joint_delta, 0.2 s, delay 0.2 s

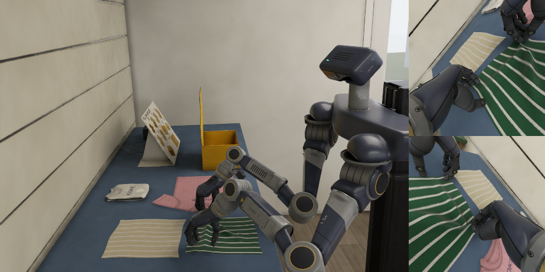R joints -56 49 68 106 -19 -89 -46, 518 -110 38, 6 3 -100, 93 36 7, 0, tips 16 45 122, 21 54 125, 4 55 125, -12 50 122, -28 52 109. L joints 37 60 -77 101 40 -73 35, 529 72 34, 4 -2 -100, -93 37 -5, 43, tips 15 -17 125, 21 -73 126, 4 -78 126, -13 -78 122, -29 -79 111. Torso joints 476. Base. Camera 487 1208 728, 2 -96 -29, -100 -1 -4

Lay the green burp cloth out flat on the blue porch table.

R500500500500500500500501t501508497i499495498m500499499r500500500l500500500 L474507506468500498504513t500506500i500491499m500496500r500495499l501494498 B500500500
